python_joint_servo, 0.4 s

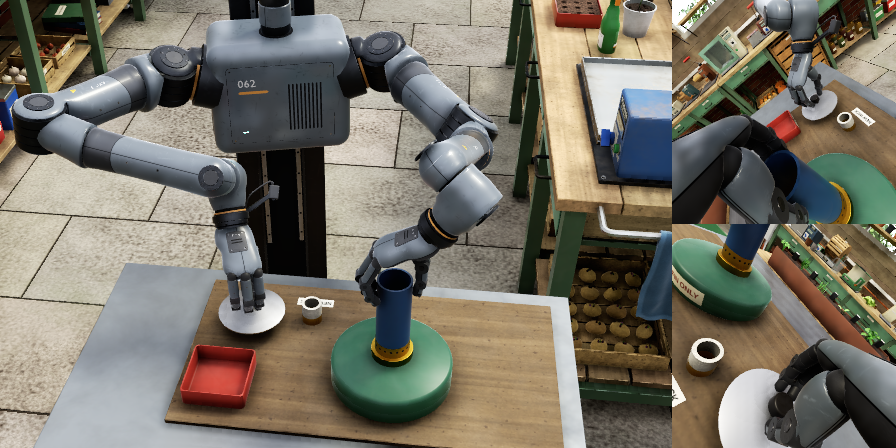R joints 73 71 -73 125 -126 67 -108, 479 -92 79, 1 0 -100, 99 13 1, 30, tips 17 23 123, 26 70 125, 6 69 124, -14 64 121. L joints 74 40 -34 61 102 -101 -63, 650 140 223, 0 0 -100, 21 98 0, 53, tips 17 -11 124, 27 -81 125, 6 -81 125, -15 -76 121. Torso joints 599. Base. Camera 1660 -72 1143, -79 9 -61, 12 99 -1
right.servo_j([1.281, 1.241, -1.280, 2.186, -2.205, 1.170, -1.883])
right.gripper.move(0.030)
right.move_thumb(0.017, 0.023, 0.123)
right.move_index(0.026, 0.070, 0.125)
right.move_middle(0.006, 0.069, 0.124)
right.move_ring(-0.014, 0.064, 0.121)
left.servo_j([1.299, 0.690, -0.600, 1.070, 1.776, -1.761, -1.096])
left.gripper.move(0.053)
left.move_thumb(0.017, -0.011, 0.124)
left.move_index(0.027, -0.081, 0.125)
left.move_middle(0.006, -0.081, 0.125)
left.move_ring(-0.015, -0.076, 0.121)
torso.move(0.599)
base.move(0.000, 0.000, 0.000)

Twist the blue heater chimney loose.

right.servo_j([1.280, 1.244, -1.280, 2.185, -2.204, 1.168, -1.884])
right.gripper.move(0.052)
right.move_thumb(0.017, 0.012, 0.123)
right.move_index(0.026, 0.081, 0.125)
right.move_middle(0.006, 0.081, 0.124)
right.move_ring(-0.016, 0.081, 0.121)
left.servo_j([1.295, 0.690, -0.601, 1.073, 1.776, -1.760, -1.095])
left.gripper.move(0.036)
left.move_thumb(0.020, -0.046, 0.115)
left.move_index(0.026, -0.066, 0.123)
left.move_middle(0.006, -0.071, 0.122)
left.move_ring(-0.015, -0.078, 0.121)
base.move(0.000, 0.000, -0.001)
